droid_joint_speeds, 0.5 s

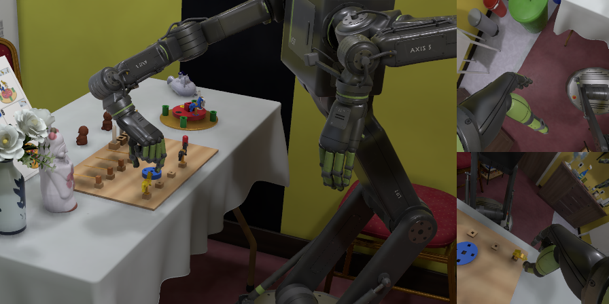R joints 66 2 -75 45 -81 91 75, 468 18 841, 0 0 -100, -81 58 0, 26, tips 15 18 124, 15 75 126, 7 44 74, -10 40 66, -22 39 59. L joints 65 132 -69 137 101 -77 42, 142 431 1029, -47 -32 -82, -68 -47 57, 96, tips 15 12 123, 21 -106 124, 4 -106 125, -13 -107 122, -28 -104 102. Torso joints 452. Base. Camera 721 1685 1635, -24 -88 -41, -97 24 6

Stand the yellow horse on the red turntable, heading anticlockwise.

[-0.02, 0.00, -0.01, -0.02, -0.01, -0.02, -0.02, 0.81, 0.000, 0.010, 0.000, 0.000, -0.012, 0.000, 0.000, 0.000, 0.000, 0.000, 0.000, 0.000, 0.000, 0.000, 0.000, 0.00, 0.00, 0.00, 0.00, 0.00, 0.00, 0.00, 0.00, 0.000, 0.000, 0.000, 0.000, 0.000, 0.000, 0.000, 0.000, 0.000, 0.000, 0.000, 0.000, 0.000, 0.000, 0.000, 0.000, 0.000, 0.000, 0.000]
